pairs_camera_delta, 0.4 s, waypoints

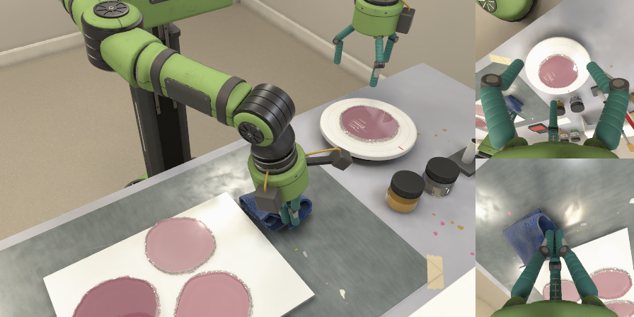R 88 95 730, 24 66 71, 61 47 -64, 5. L 255 -178 884, 0 74 68, 84 -37 40, 102. Camera 1451, 0 -74 -68

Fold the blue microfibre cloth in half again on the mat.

R: position x=-8 y=-16 z=-10 rotation rx=-1.1 ry=-0.1 rz=+5.0 grip=-5 | L: position x=+0 y=+0 z=+0
